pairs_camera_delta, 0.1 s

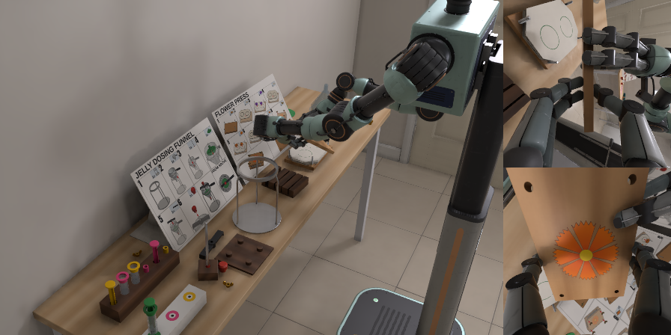R 224 -127 2107, -54 80 26, -79 -38 -48, 126, tips 0 -73 145, 12 70 147, -12 70 147. L 199 -114 2043, 67 11 73, 49 -81 -33, 8, tips 0 13 145, 12 -12 146, -12 -11 146. Base. Camera 1229, 1 -83 -56

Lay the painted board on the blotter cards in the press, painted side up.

R: position x=-1 y=+0 z=-1 rotation rx=-0.1 ry=+0.1 rz=+0.1 grip=-15 thumb thumb_x=+0 thumb_y=+20 thumb_z=+5 index index_x=+0 index_y=-15 index_z=+4 middle middle_x=+0 middle_y=-15 middle_z=+4 | L: position x=+1 y=+0 z=+0 rotation rx=+0.2 ry=+0.1 rz=+0.0 grip=+4 thumb thumb_x=+0 thumb_y=+2 thumb_z=+0 index index_x=+0 index_y=-3 index_z=+0 middle middle_x=+0 middle_y=-3 middle_z=+0 | base forward=+0 left=+0 turn_left=+0.0
